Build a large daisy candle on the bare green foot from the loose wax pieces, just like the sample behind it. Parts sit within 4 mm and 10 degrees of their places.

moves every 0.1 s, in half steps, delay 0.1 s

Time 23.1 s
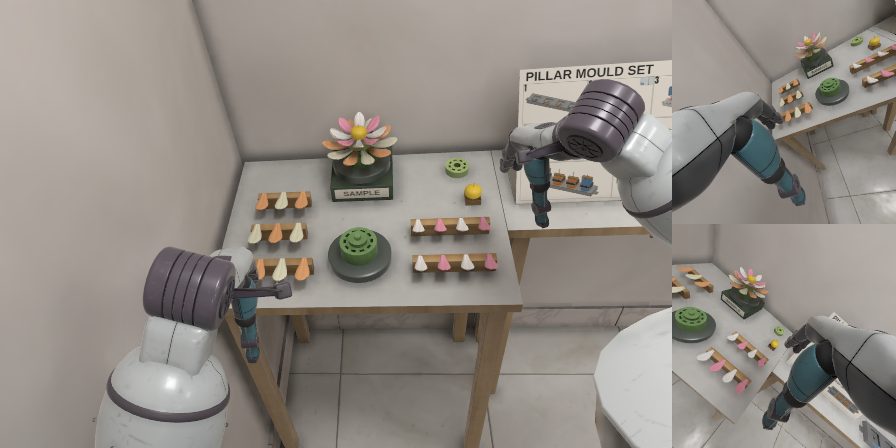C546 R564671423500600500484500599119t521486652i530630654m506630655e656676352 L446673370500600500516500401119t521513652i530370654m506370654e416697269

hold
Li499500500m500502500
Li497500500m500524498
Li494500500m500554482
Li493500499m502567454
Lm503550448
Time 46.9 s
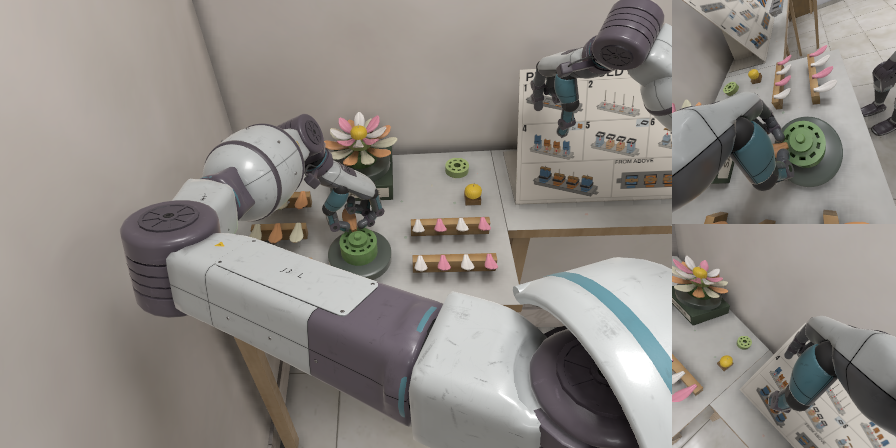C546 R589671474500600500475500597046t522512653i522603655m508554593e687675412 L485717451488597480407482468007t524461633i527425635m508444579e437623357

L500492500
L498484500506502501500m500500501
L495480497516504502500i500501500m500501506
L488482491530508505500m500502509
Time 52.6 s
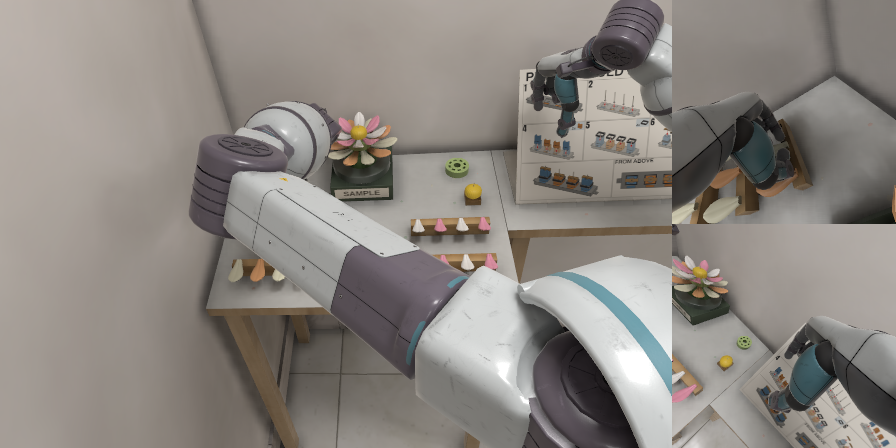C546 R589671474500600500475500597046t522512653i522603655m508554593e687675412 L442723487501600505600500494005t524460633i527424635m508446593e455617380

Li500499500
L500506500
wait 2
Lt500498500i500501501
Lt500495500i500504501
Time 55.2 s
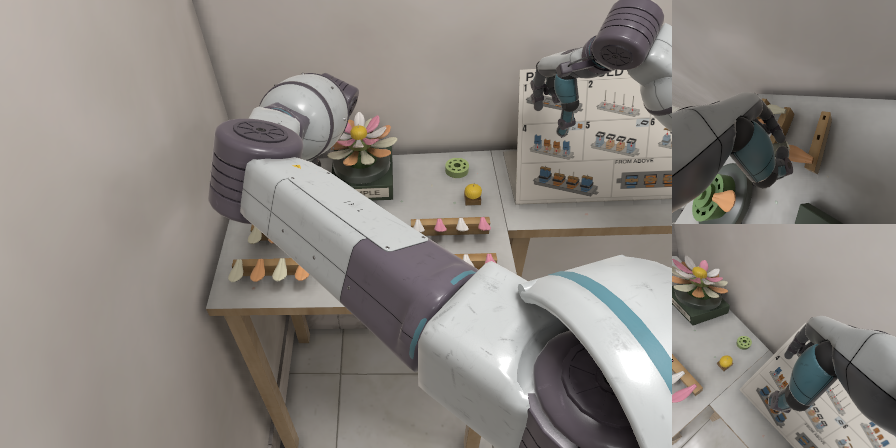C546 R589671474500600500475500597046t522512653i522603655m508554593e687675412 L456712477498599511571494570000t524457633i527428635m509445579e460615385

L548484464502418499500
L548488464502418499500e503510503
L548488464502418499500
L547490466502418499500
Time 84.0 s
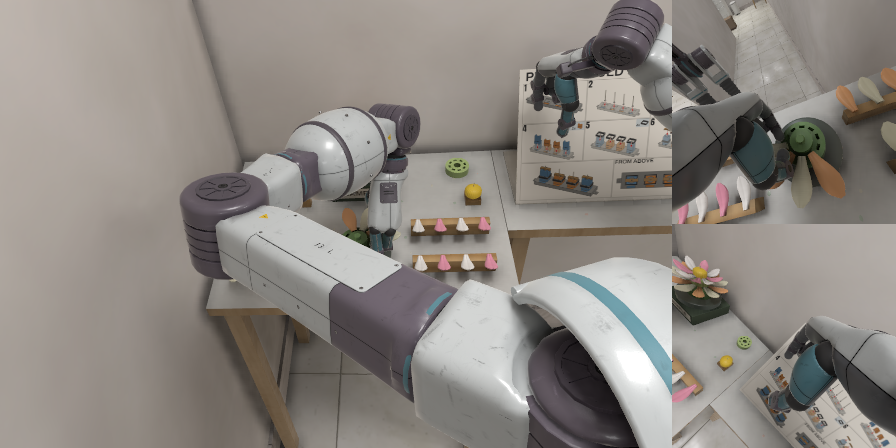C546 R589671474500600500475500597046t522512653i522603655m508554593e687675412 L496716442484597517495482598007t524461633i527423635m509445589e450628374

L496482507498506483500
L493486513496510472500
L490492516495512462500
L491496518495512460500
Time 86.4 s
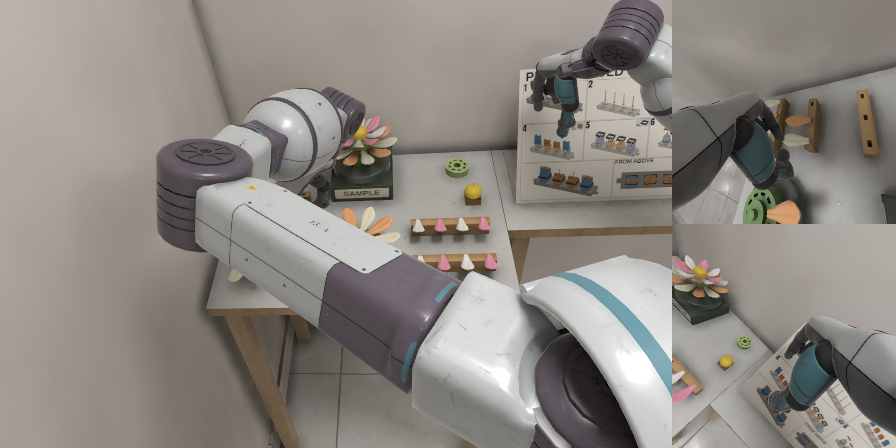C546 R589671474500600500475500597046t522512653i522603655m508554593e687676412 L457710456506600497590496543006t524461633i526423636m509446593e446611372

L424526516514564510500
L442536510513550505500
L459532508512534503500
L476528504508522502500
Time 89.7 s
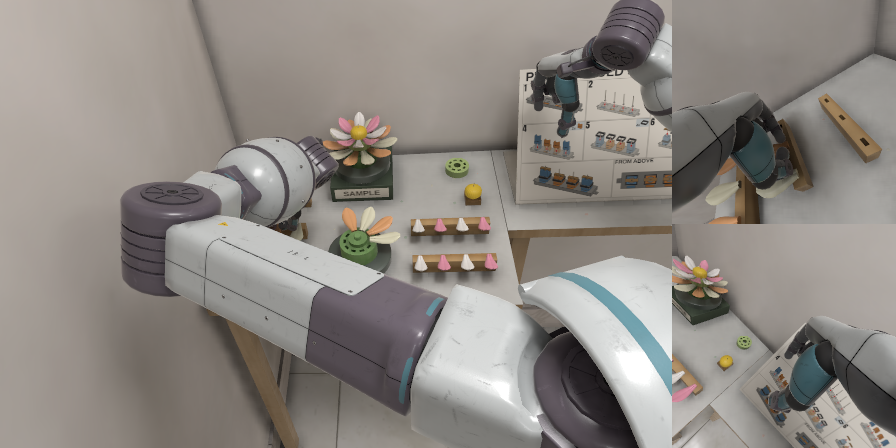C546 R589671474500600500475500597046t522512653i522603655m508554593e687676412 L440723461501600505600500494001t524458633i527428635m509446586e437616359

L517464490500490498500
L538462480501480496500m500500496
L565462471503466495500
L588464462504452493500m500499497e512488517
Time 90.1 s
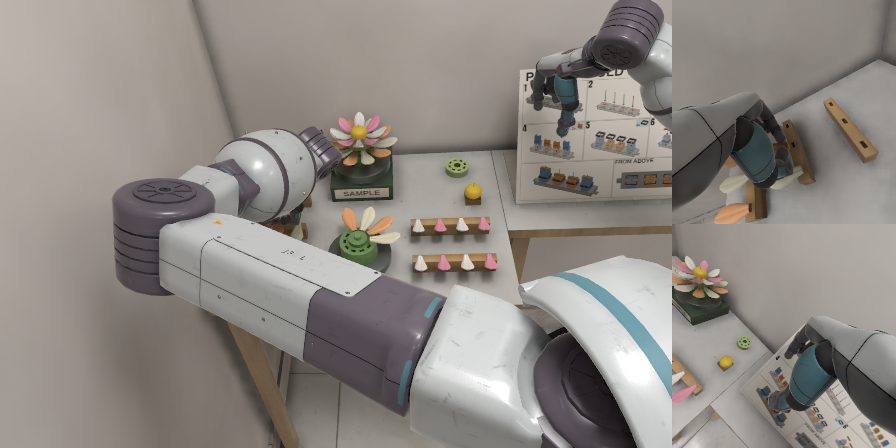C546 R589671474500600500475500597046t522512653i522603655m508554593e687675412 L446716458502600507600498505000t524458633i527429634m509445581e436613358

L600468454504444493500e515492522
L604470453506442493500e517500525
L609480450506442491500e517510525
L609484450506440491500e519514525
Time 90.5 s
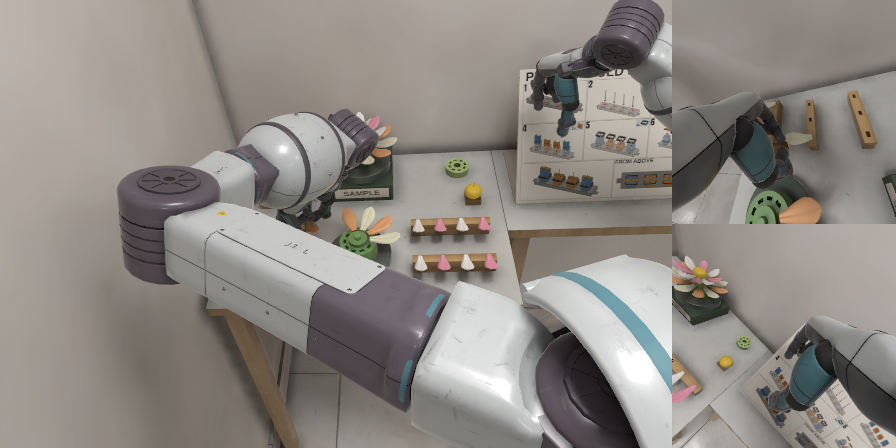C546 R589671474500600500475500597046t522512653i522603655m508554593e687675412 L464709450503599514592492539000t524458633i527429634m509445579e438612361

L606494452506442493500e520520528
L602506455505446495500e520526528
L581516462505456497500e517526523
L558520475503468497500
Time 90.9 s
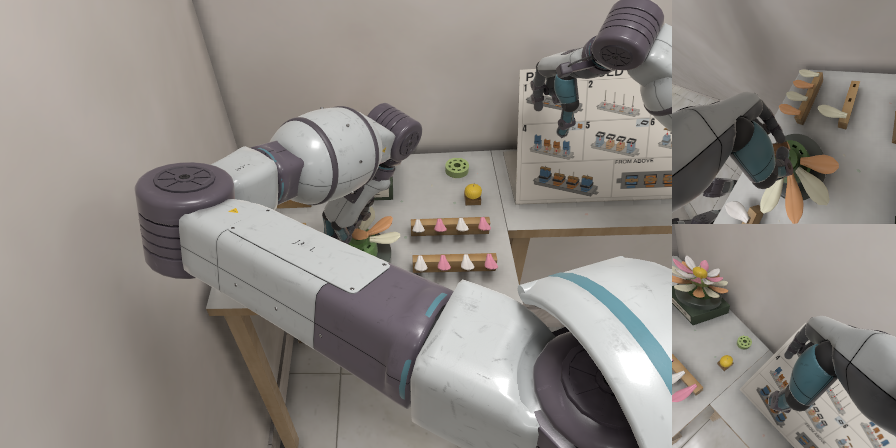C546 R589671474500600500475500597046t522512653i522603655m508554593e687675412 L487708440500598521567484572000t524458633i527429634m509445579e442616366

L532520485501482496500
L512516495
L502510499
hold
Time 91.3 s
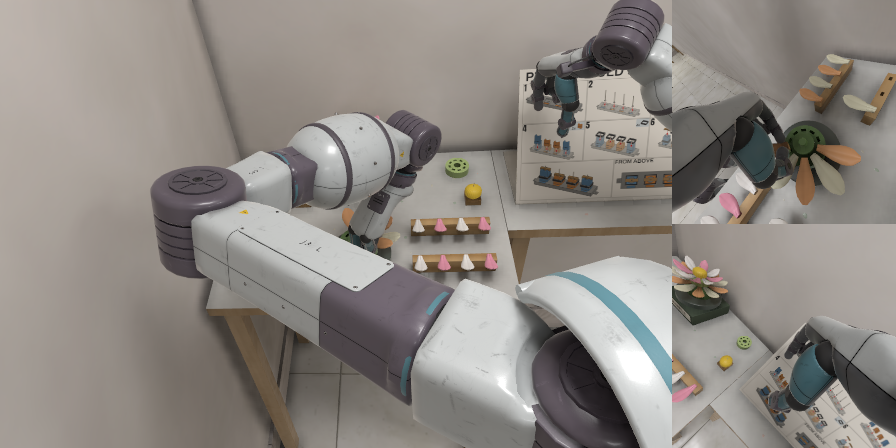C546 R589671474500600500475500597046t522512653i522603655m508554593e687675412 L495711437498597523555482581000t524458633i527429634m509445579e444619368

hold
hold
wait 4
L500504500
L500508500498500500500
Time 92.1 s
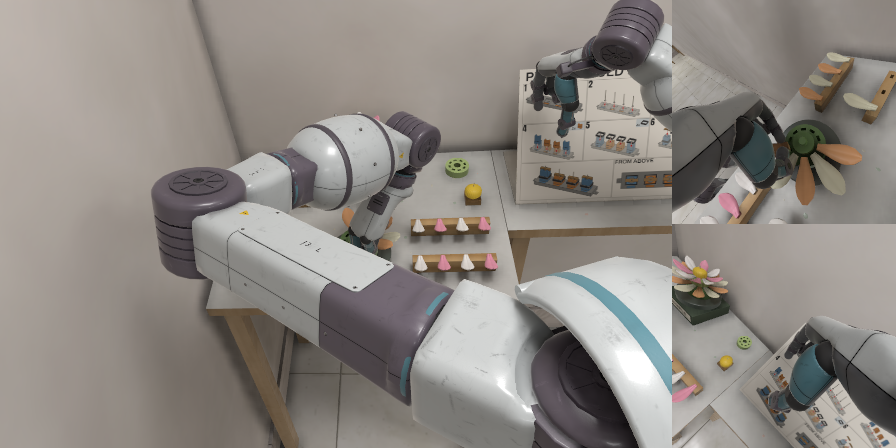C546 R589671474500600500475500597046t522512653i522603655m508554593e687675412 L495712437498597523555482581000t524458633i527429634m509445579e444620368

L500510500
L500510500
L500508500
L500508500
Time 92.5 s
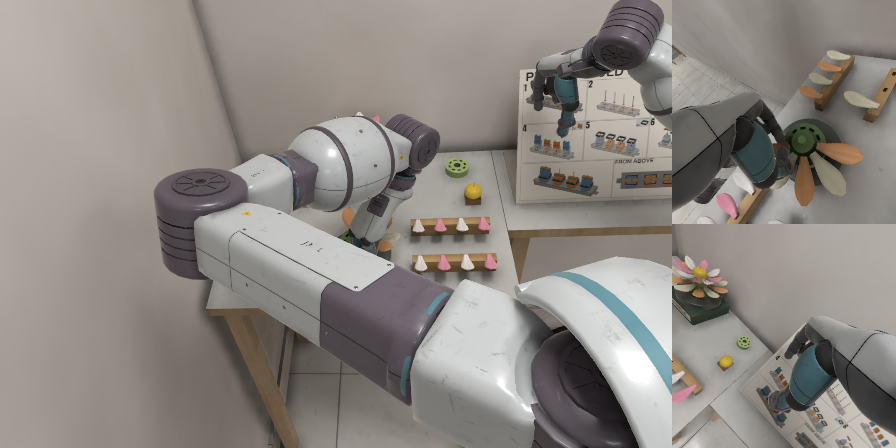C546 R589671474500600500475500597046t522512653i522603655m508554593e687675412 L495714437498597522555482582000t524458633i527429634m509445579e444621368

L500506500
hold
L500502500
hold
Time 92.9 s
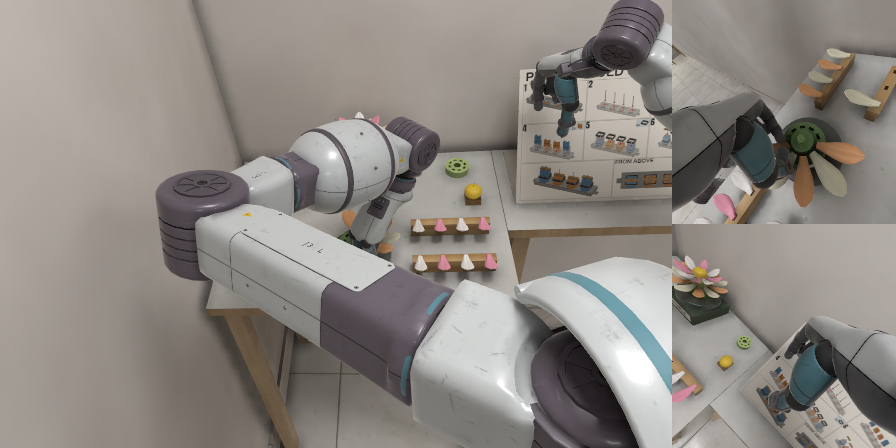C546 R589671474500600500475500597046t522512653i522603655m508554593e687675412 L495715437498597522555482581000t524458633i527429634m509445579e444621368

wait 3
L500502500
L500504500
L500506500
L500506500t501495498i501504498
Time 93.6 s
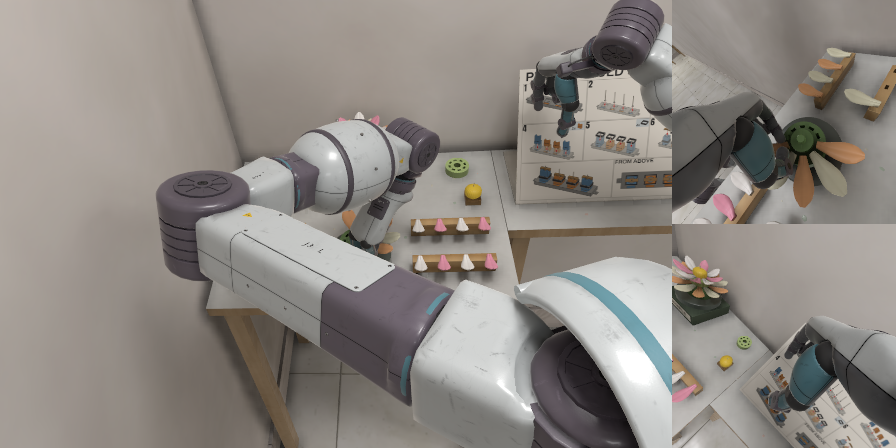C546 R589671474500600500475500597046t522512653i522603655m508554593e687675412 L495716437498597522555482581000t524458633i527429634m509445579e445621369

Lt500498499i500501499
Lt500501500i500499500
hold
Lt500501500i500499500
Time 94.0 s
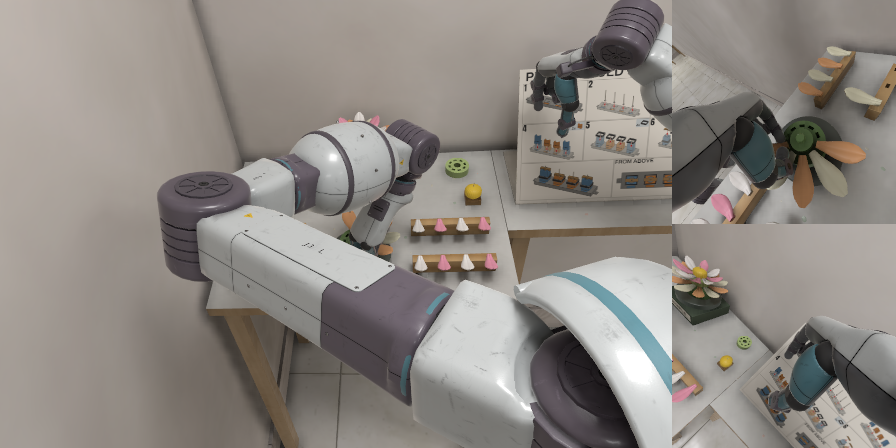C546 R589671474500600500475500597046t522512653i522603655m508554593e687675412 L495717437498597522555482581001t524458633i527428634m509445579e445622369

Lt500502500i500499500
Lt500503500i499497500
hold
Lt500501500i499497500m500501506
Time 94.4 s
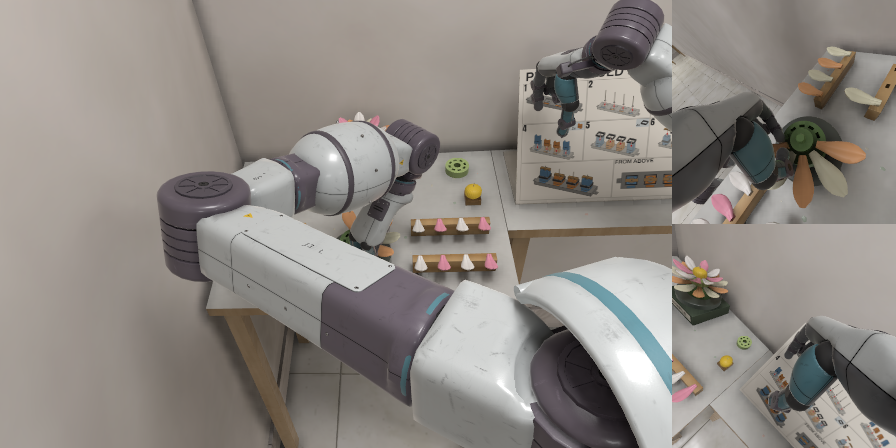C546 R589671474500600500475500597046t522512653i522603655m508554593e687675412 L495716437498597522555482581005t524460633i527426635m509445579e445622369

Lm500500507
Li500499501m500500507
L500494500t500499500m500500507
L500490502498502500500m500501506
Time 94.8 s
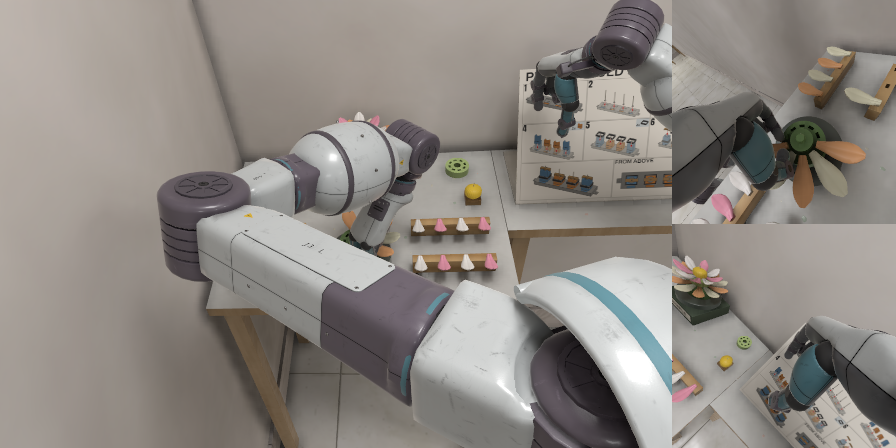C546 R589671474500600500475500597046t522512653i522603655m508554593e687675412 L495716436498597522555482581007t524461633i526424635m509445586e445622369

L501484504495502495500m500501505
L502482509489504487500
L502486515480508479500
L503492521474512473500
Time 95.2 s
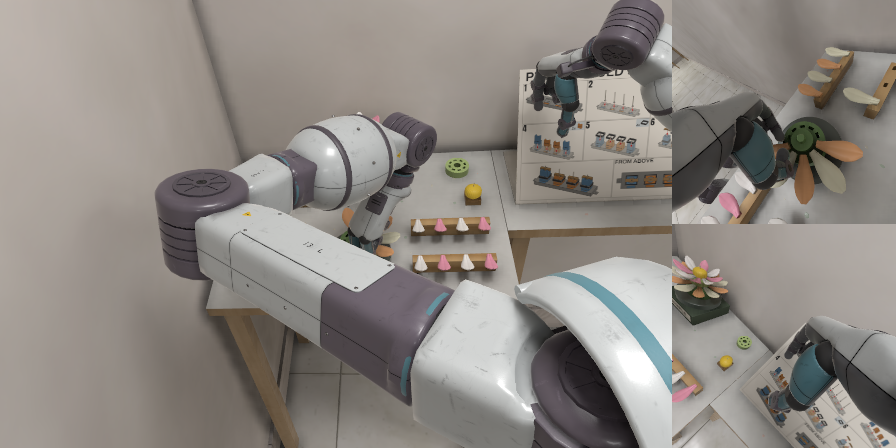C546 R589671474500600500475500597046t522512653i522603655m508554593e687675412 L495713437503598518556483581005t524460633i527424636m509446592e444621369

L505496522472512472500
L505500520475508475500
L503506513483506484500
L501512506
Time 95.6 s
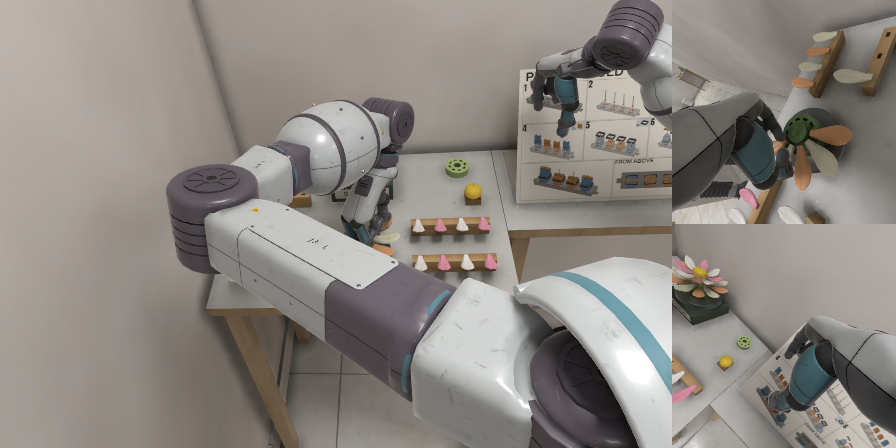C546 R589671474500600500475500597046t522512653i522603655m508554593e687675412 L497712441525597497559488580005t524460633i527424636m509446592e449623373

L500512500499500498500
L500510498
hold
hold
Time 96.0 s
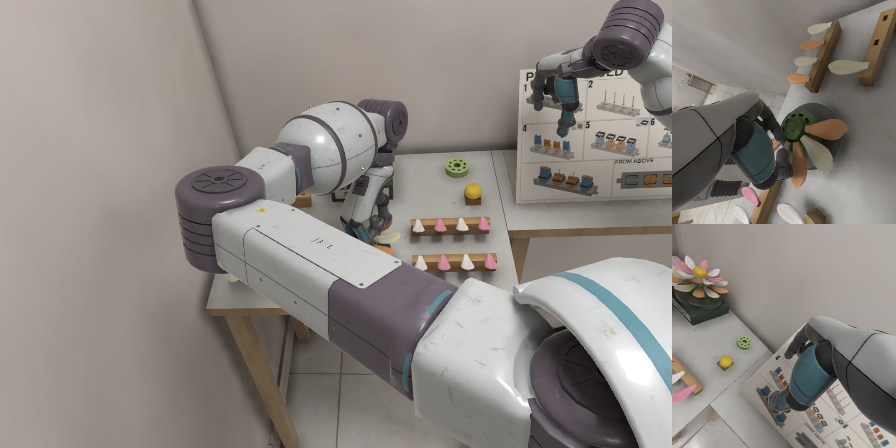C546 R589671474500600500475500597046t522512653i522603655m508554593e687675412 L497714441527596494560488579005t524460633i527424635m509446592e449624373

L500496500i499499500
L498488501500502500500e500484502
L488476505501508502500i500499500e501464506
L474468512503516505500e502448509
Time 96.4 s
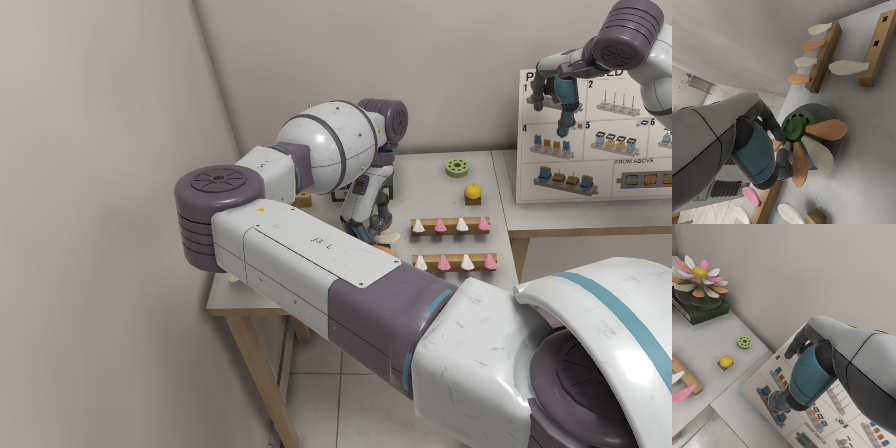C546 R589671474500600500475500597046t522512653i522603655m508554593e687675412 L497714441526596494560488579005t524460633i526423635m509446592e449623373

L454470522504530509500e501452504
L433476531507544514500e498462500
L417490537508552516500e492470492
L408502539512558517500e484476482
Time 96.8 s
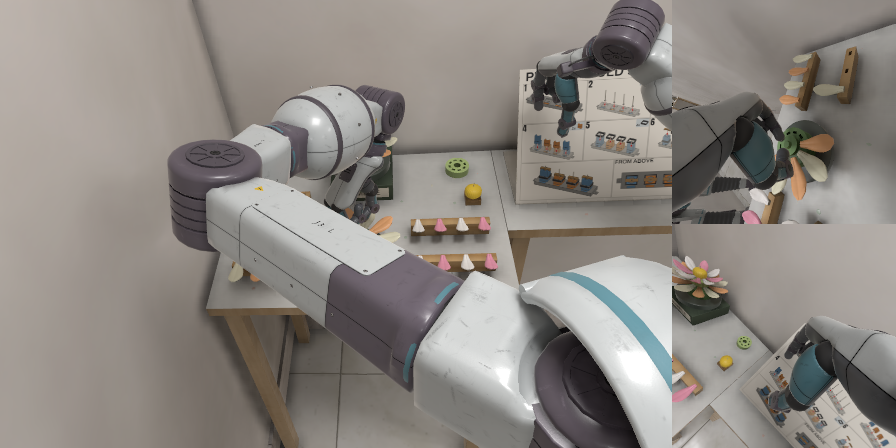C546 R589671474500600500475500597046t522512653i522603655m508554593e687675412 L485707446517598492579491560005t524460633i527423635m509446592e448612374

L404512540515560516500e476482471
L406518539517560514500e468490461
L414528532518554513500e464508454
L425532529517548508500e464514452
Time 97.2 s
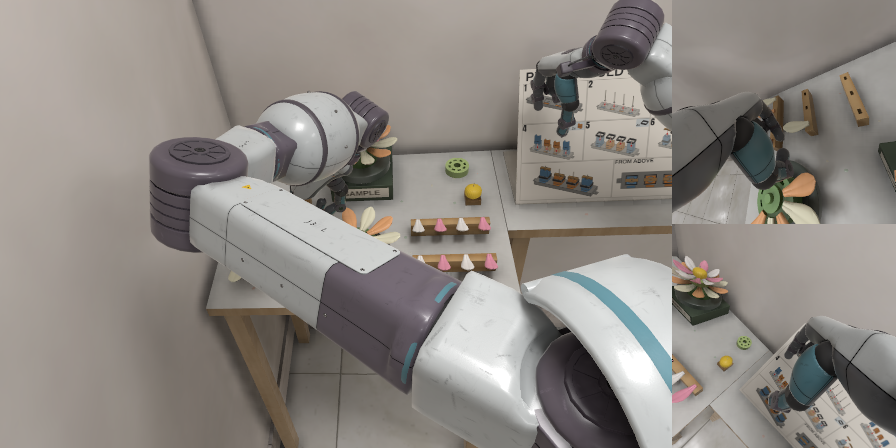C546 R589671474500600500475500597046t522512653i522603655m508554593e687675412 L466709454506600495597496525006t524460633i527423635m509446592e444610369

L443532523515536506500
L462534513511524505500
L480530507508514502500
L490518506506508501500
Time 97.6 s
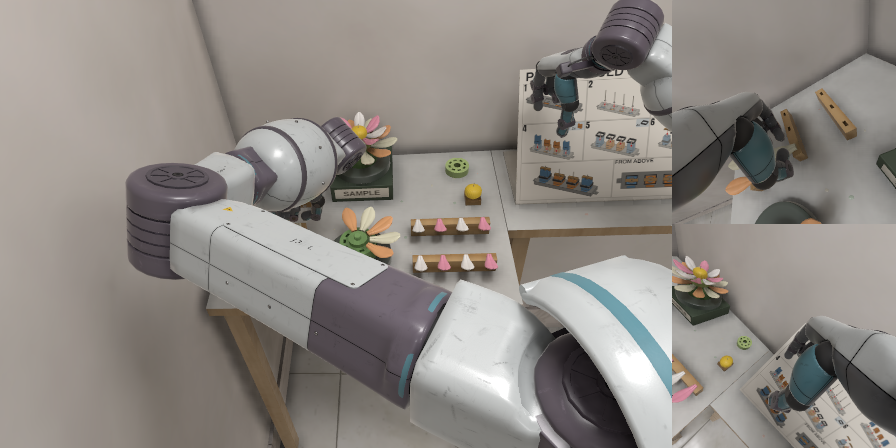C546 R589671474500600500475500597046t522512653i522603655m508554593e687675412 L453716459501600503600499498006t524460633i527423635m509446592e439612362

L495508503
hold
hold
hold
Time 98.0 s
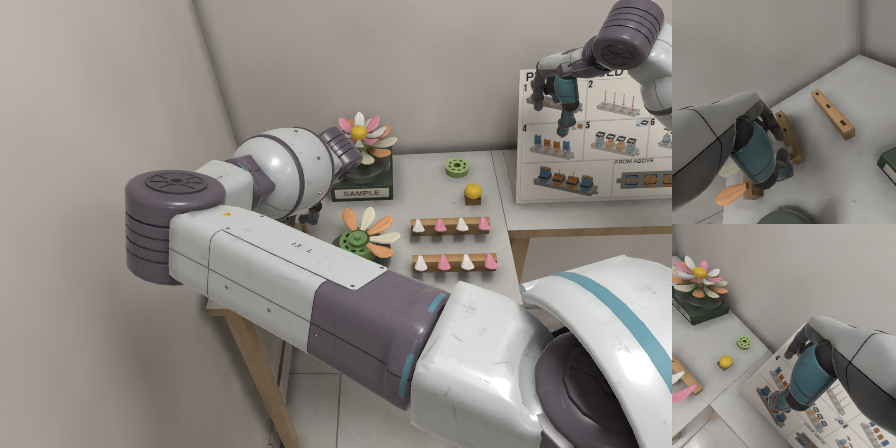C546 R589671474500600500475500597046t522512653i522603655m508554593e687675412 L452719460500600505600500494006t524460633i527423635m509446592e439613361

hold
L500504500
L500510500
L500516500
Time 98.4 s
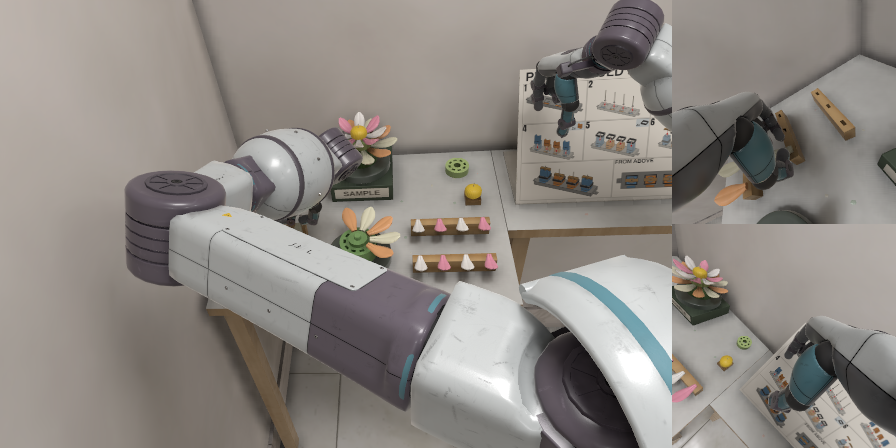C546 R589671474500600500475500597046t522512653i522603655m508554593e687675412 L452720460500600505600500494006t524460633i527423635m509446592e439614361

L500518500
L500516500
L502512500
L500512500
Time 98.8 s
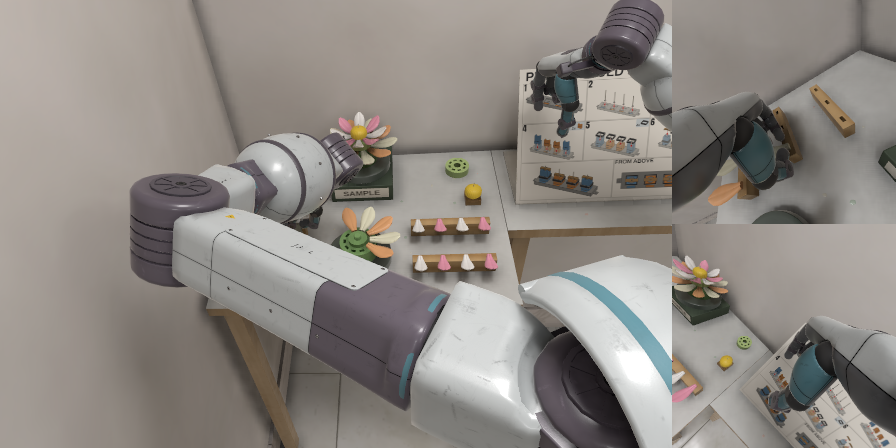C546 R589671474500600500475500597046t522512653i522603655m508554593e687675412 L452722460500600505600500494005t524460633i527423635m509446592e439615362

L498512500
L498512500
Li500502500
Lt500498502i500505500
hold
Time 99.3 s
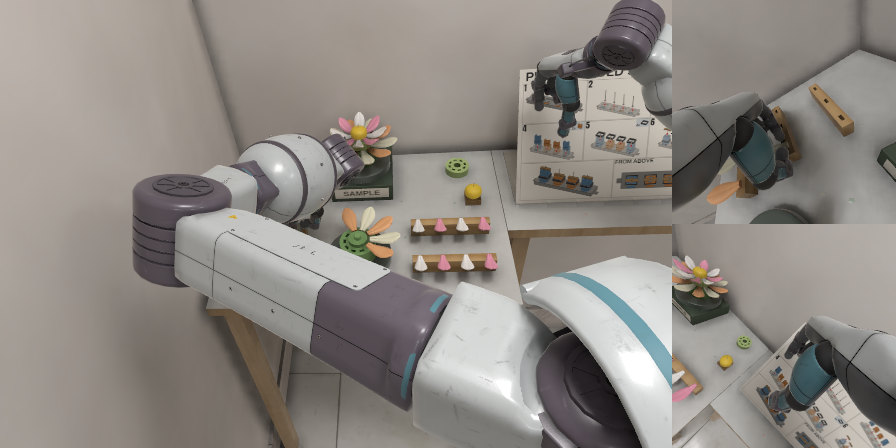C546 R589671474500600500475500597046t522512653i522603655m508554593e687675412 L453723460500600505600500494004t524459631i527423635m509446592e439616362

L496510499500498500500i500505500
Li500500499
Lt500498501i500500499
hold
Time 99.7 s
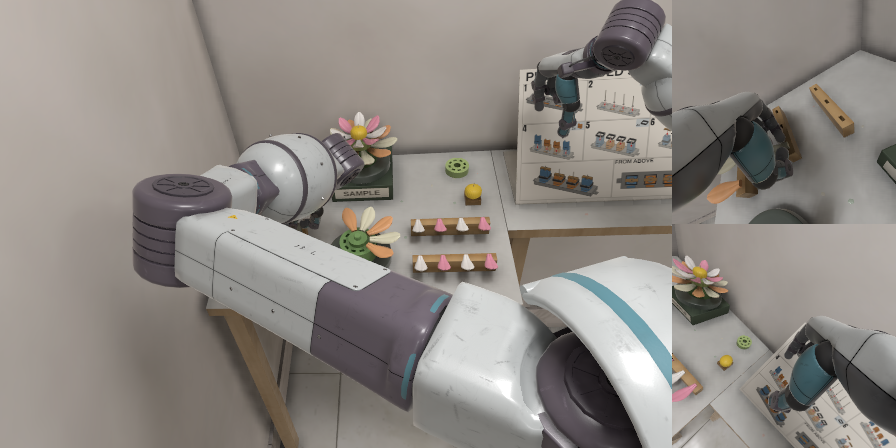C546 R589671474500600500475500597046t522512653i522603655m508554593e687675412 L453723460500600506600500495002t524458631i527425635m509446592e439616362

Lt500497502
hold
hold
Lt501497501
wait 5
Lt501502501
Lt501499500i501503499m500500499
Lt501496499i501506497m500500496
Lt501494499i501507497
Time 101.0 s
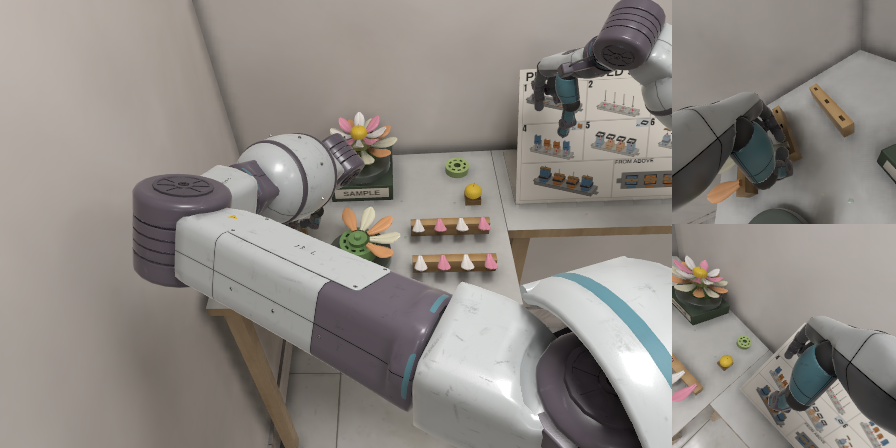C546 R589671474500600500475500597046t522512653i522603655m508554593e687675412 L453723460500600506600500495002t524458632i527426635m509446592e439616362

Lm500500496
L496508499i501506497m500500496
L496506499m500500496
L498496500t501497500i501503498m500500496
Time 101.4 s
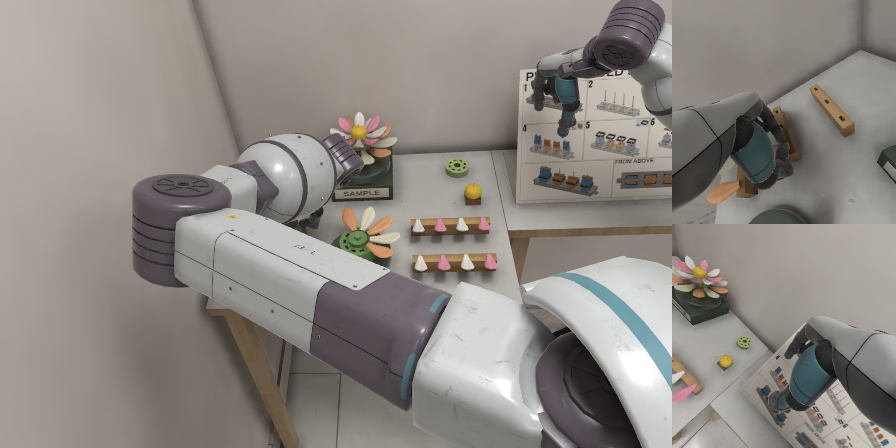C546 R589671474500600500475500597046t522512653i522603655m508554593e687675412 L452722460500600506600500495001t524458632i527427635m509446586e439616362

L501482496
L513466489500496498500i500501500m500499499
L530452477501490494500t500499500
L551454459504484493500t499501502i499498502m500500510
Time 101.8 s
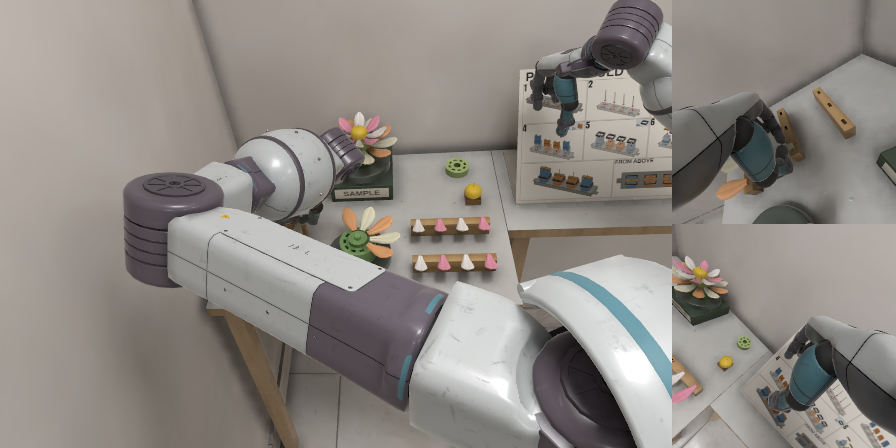C546 R588670474500600500475500597046t522512653i522603655m508554593e687675412 L454717459501600506600499497000t525455631i528430633m509446583e438614361

L543472469503488495500t499498502i500502502
L519492488t499497502i500503502
Lt500495500
L498504501t500495500i500504500
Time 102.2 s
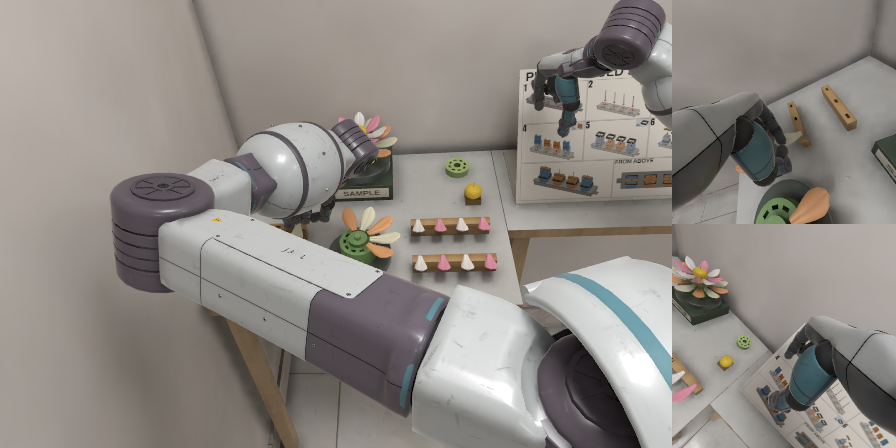C546 R589670474500600500475500597046t522512653i522603655m508554593e687675412 L461712454504600509600496504000t524453634i527432636m509446593e437612358

L498500500498500500500t500499499i500502499
Lt501497498i501505497m500500497
Lt501498498i501503498m500501496
Lt500498499
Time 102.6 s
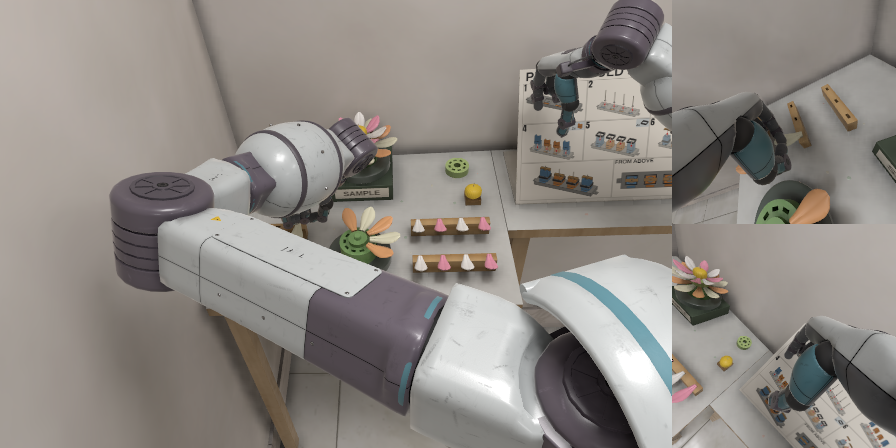C546 R589670474500600500475500597046t522512653i522603655m508554593e687675412 L461712454504600508600496504000t524451633i528434635m509446592e437612358

R500500500 L500500500m500500497
L497502503t500501500i499500500
L495504505500502500500t500505500i499495500m500499501
R500502500 L490512508500504502500t500509501i499490500m500500504
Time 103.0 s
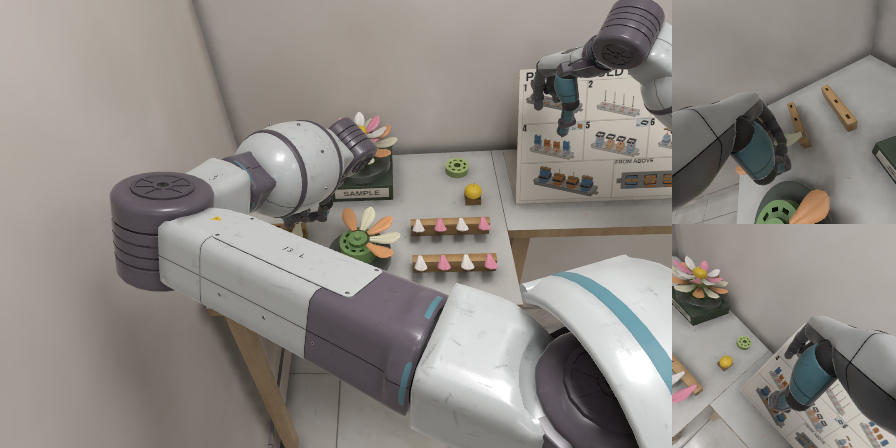C546 R589670474500600500475500597046t522512653i522603655m508554593e687675412 L461712454504600508600496504000t524451633i528434635m509446588e437611358

L483516512499506504500i499490500m500500503
L480518516497508503500m499500503
L477518519498508501500
L479518518500508502500t500501500
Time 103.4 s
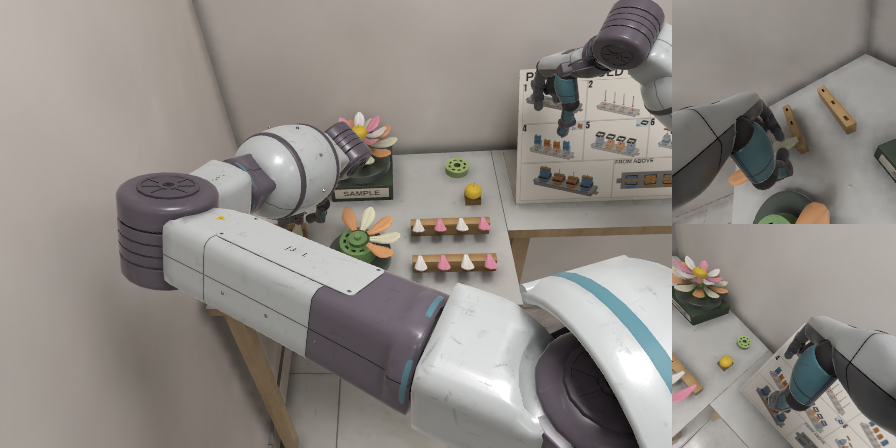C546 R589671474500600500475500597046t522512653i522603655m508554593e687675412 L456716457502600506600498498005t524459634i527423635m508446592e438613359

R500500500 L480518516499506504500
L485514513501504504500
L489510510501504502500
L493506504
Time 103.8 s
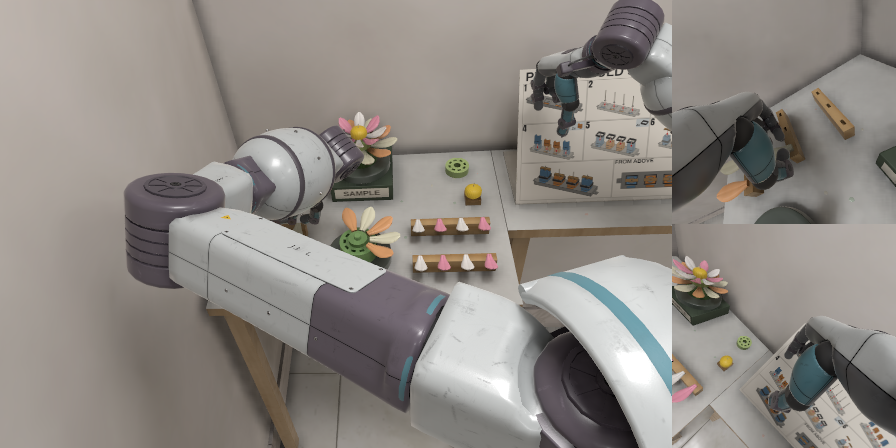C546 R589670474500600500475500597046t522512653i522603655m508554593e687675412 L453718460500600505600500495006t524460634i527423635m508446593e438614361

hold
L500500498500500500500
L500500498
hold
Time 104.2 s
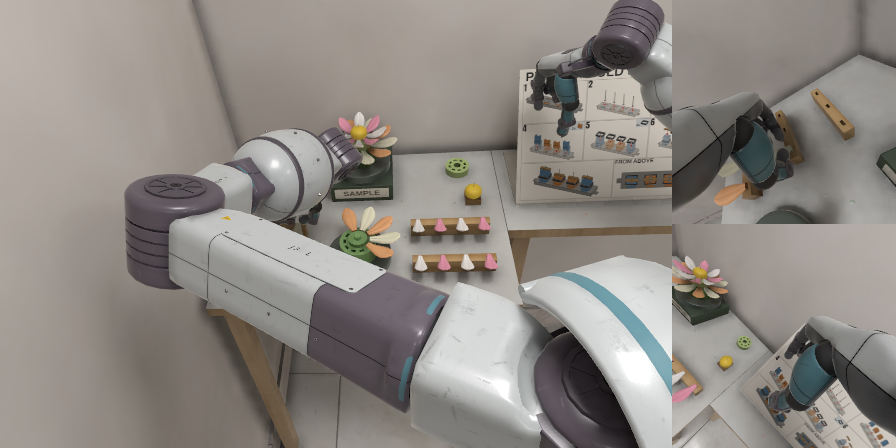C546 R589670474500600500475500597046t522512653i522603655m508554593e687675412 L452719460500600505600500494006t524460634i527423635m508446593e438615360

hold
L500506500
L500510500
L502514500
L502514500
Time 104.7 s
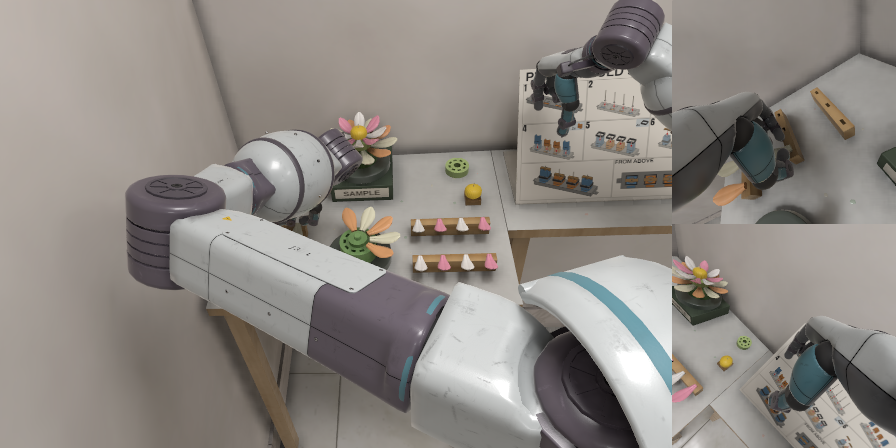C546 R589671474500600500475500597046t522512653i522603655m508554593e687675412 L452720460500600505600500494006t524460634i527423635m508446593e439616361

L500514498
L500514498
L500510500
L500508500
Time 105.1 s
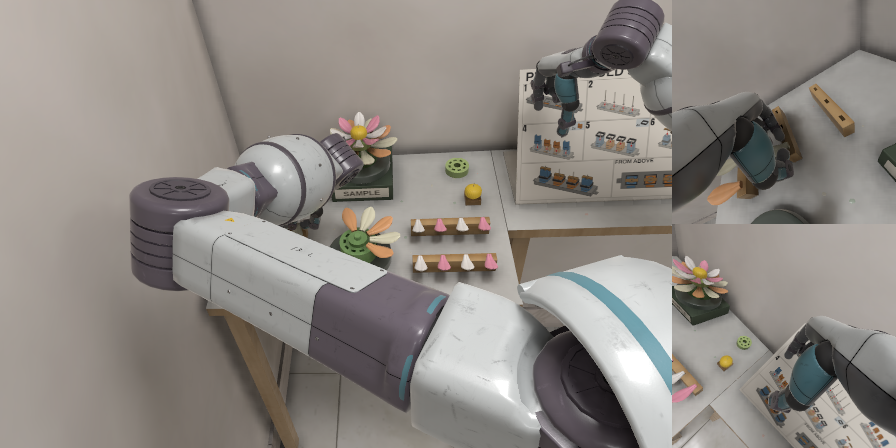C546 R589670474500600500475500597046t522512653i522603655m508554593e687675412 L452723460500600505600500494006t524460634i527423635m508446593e439617361

hold
hold
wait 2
Lt500496500i500503501
Lt500495500i500504501
